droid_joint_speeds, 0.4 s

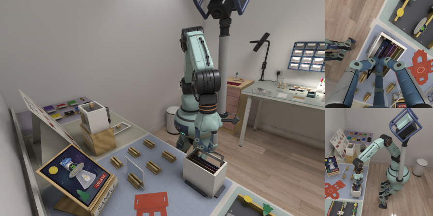R joints -51 27 85 0 58 42, 336 449 151, -3 12 -99, 99 15 -1, 0, tips 0 -9 147, 5 4 146, -6 4 146. Torso joints 277. Base. Camera 758 742 534, -54 -74 -40, -80 60 -3

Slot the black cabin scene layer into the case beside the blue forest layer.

[0.01, 0.06, 0.07, 0.00, -0.13, -0.01, 1.00, 0.000, 0.000, 0.000, 0.000, 0.000, 0.000, 0.000, 0.000, 0.000, 0.000, 0.000, 0.000, 0.000]
